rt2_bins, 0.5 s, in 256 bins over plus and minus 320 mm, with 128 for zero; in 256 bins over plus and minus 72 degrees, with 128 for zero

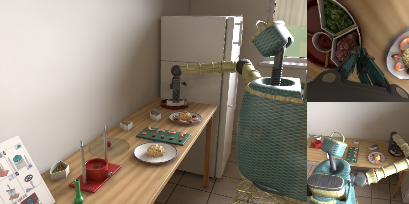R 740 -553 75, 0 -1 -100, -46 89 -1, 5. Base. Camera 35 1391 717, 40 -87 -30, -91 -42 0

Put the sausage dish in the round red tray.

0 128 128 120 128 128 128 255 128 128 128
